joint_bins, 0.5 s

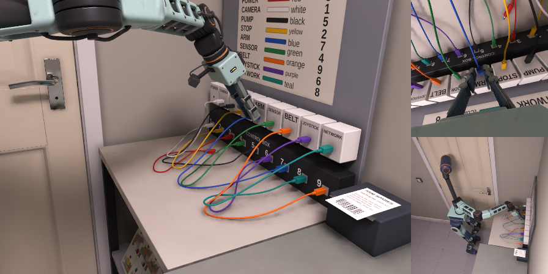R joints 37 81 82 82 -107 59 52, 769 30 158, 57 1 -82, -1 100 0, 22. Torso joints 394. Base. Camera 249 -744 405, 42 84 -33, 90 -44 1

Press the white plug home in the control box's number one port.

134 113 139 155 132 144 147 48 128 128 128 128
